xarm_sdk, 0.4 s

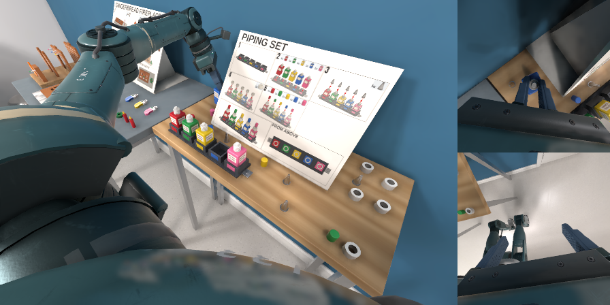R 288 -326 242, 0 0 -100, 0 -100 0, 110. L 569 523 95, 27 -31 -91, -76 -65 0, 19. Base. Camera 90 54 432, 52 46 -72, 67 -75 0
right.set_servo_cartesian([287.7, -325.9, 242.0, 180.0, -0.2, 0.0])
right.set_gripper_position(850)
left.set_servo_cartesian([568.6, 523.2, 94.7, -179.9, -24.0, -49.4])
left.set_gripper_position(143)
base.move(0.0, 0.0, 0.0)

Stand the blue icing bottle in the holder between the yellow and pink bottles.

right.set_servo_cartesian([287.4, -326.3, 241.9, 180.0, -0.2, 0.0])
left.set_servo_cartesian([509.8, 532.2, 163.6, -180.0, -23.8, -46.7])
left.set_gripper_position(114)
base.move(0.0, 0.1, 0.0)
